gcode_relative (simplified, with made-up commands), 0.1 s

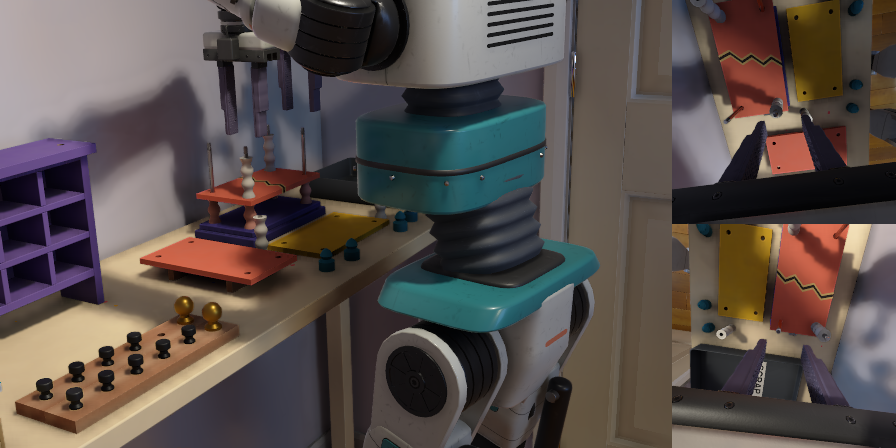R 536 -209 222, -1 0 -100, 98 18 -1, 52. L 476 -5 215, 0 0 -100, -99 -17 0, 52. Base. Camera -673 1049 510, 64 -71 -29, -75 -66 -4

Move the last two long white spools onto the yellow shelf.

T1 G91 G1 X16.9 Y7.9 Z-3.8
T2 G91 G1 X3.5 Y-1.8 Z-13.3
